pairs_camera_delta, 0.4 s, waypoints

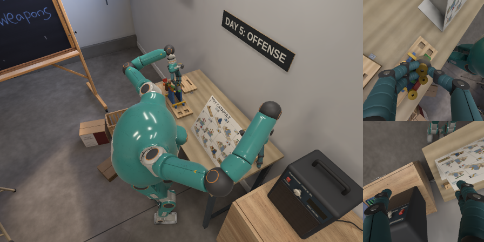R 307 121 925, 0 66 75, -9 -75 66, 126, tips 0 -75 146, 12 74 147, -12 74 147. L -33 -268 1549, 21 87 45, -47 49 -74, 15, tips 0 16 144, 12 -16 146, -12 -16 146. Base. Camera 1204, -1 -66 -75

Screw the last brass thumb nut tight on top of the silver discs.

R: position x=+0 y=+0 z=+0 index index_x=+0 index_y=+0 index_z=+0 middle middle_x=+0 middle_y=+0 middle_z=+0 | L: position x=+0 y=+0 z=-1 rotation rx=+0.3 ry=+1.5 rz=+0.8 grip=-14 thumb thumb_x=+0 thumb_y=-31 thumb_z=-19 index index_x=+0 index_y=+26 index_z=-12 middle middle_x=+0 middle_y=+26 middle_z=-12
